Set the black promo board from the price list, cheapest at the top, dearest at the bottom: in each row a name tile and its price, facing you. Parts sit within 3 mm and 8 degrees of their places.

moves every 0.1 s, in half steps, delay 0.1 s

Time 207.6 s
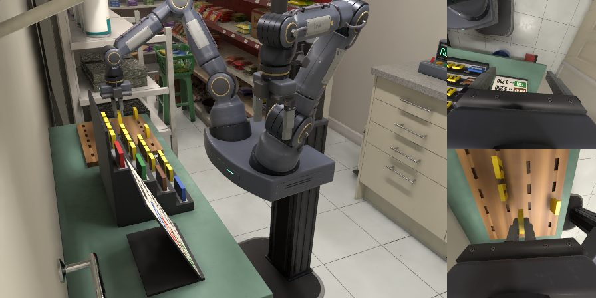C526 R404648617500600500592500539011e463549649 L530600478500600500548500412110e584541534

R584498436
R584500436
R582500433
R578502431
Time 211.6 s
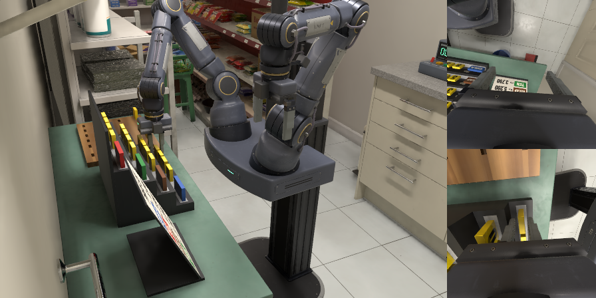C526 R443665577500600500592500539026e453551632 L530600478500600500548500412110e584541534

R501456504500500500540
R497434520500500500540
R493420538500500500540
R489418558500500500536
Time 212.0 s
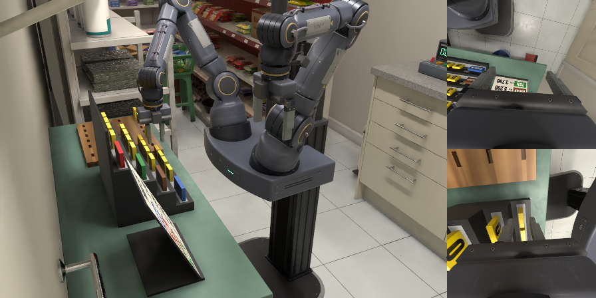C526 R442654580500600500592500539041e459547636 L530600478500600500548500412110e584541534

R487424575
R486430581
R487436575
R491456554
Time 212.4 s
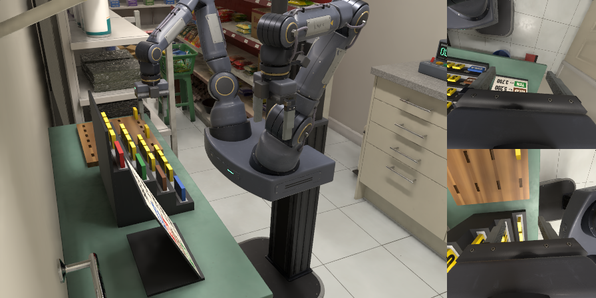C526 R439638596500600500592500539070e481541647 L530600478500600500548500412110e584541534

R493472533
R496486518
hold
hold
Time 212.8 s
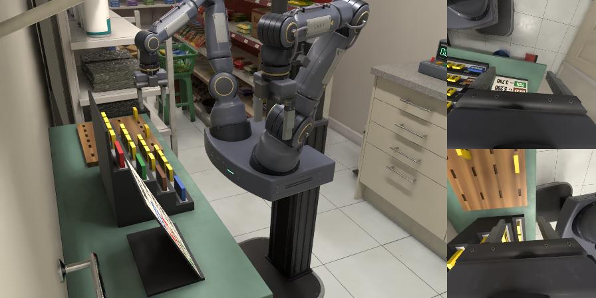C526 R438632602500600500592500539070e491539648 L530600478500600500548500412110e584541534

hold
hold
hold
hold
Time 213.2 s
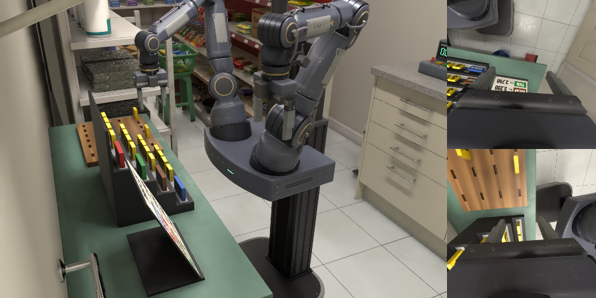C526 R438632602500600500592500539070e491539648 L530600478500600500548500412110e584541534

hold
hold
hold
hold
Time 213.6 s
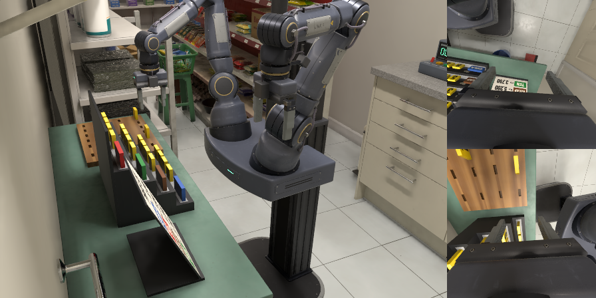C526 R438632602500600500592500539070e491539648 L530600478500600500548500412110e584541534

done
